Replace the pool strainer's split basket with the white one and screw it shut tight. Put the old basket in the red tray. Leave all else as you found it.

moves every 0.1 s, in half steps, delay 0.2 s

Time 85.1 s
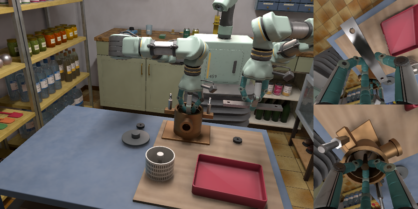C526 R534611468500600500406500467015t500484646i512507646m486508646e469556493 L581588439500600500481500402014t500532646i505495643m496495645e643537472

R501390504
R503388497
R512406466
R520430428497500500500
R530460392494500500500
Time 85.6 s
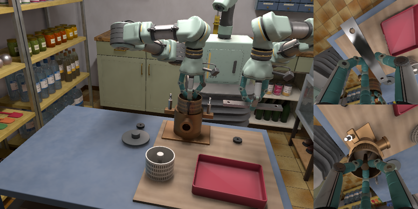C526 R534594468500600500406500467015t500484646i512507646m486508646e471546495 L581588439500600500481500402014t500532646i505495643m496495645e643537472

R533480369492500500500
R536492361492500500500
R536498358492500500500
R536502358492500500500
R535510359489500500500
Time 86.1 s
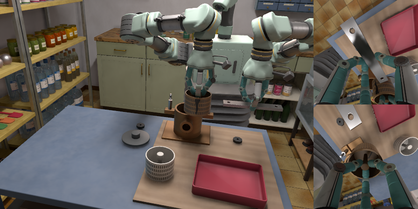C526 R539585448501600497406500467015t500484646i512507646m486508646e482540490 L581588439500600500482500402014t500532646i505495643m496495645e643537472

R533530364489500500500
R533550369489500500500
R531574379490500498500
R528590390490500498500
R522602407492500500500
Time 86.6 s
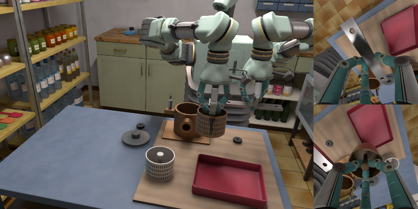C526 R546589420501600492406499467015t500484646i512507646m486508646e501542479 L581588439500600500481500402014t500532646i505495643m496495645e643537472

R519604427492500500500
R511594454
R506580478
R503564494
R501552501
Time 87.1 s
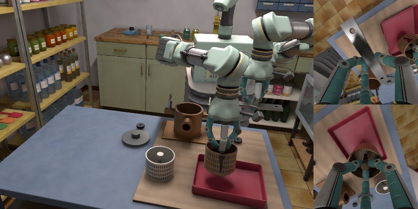C526 R550610401502599487405497467015t500484646i512507646m486508646e515558470 L581588439500600500481500402014t500532646i505495643m496495645e643537472

R501534504
hold
hold
R500502506
R500502506
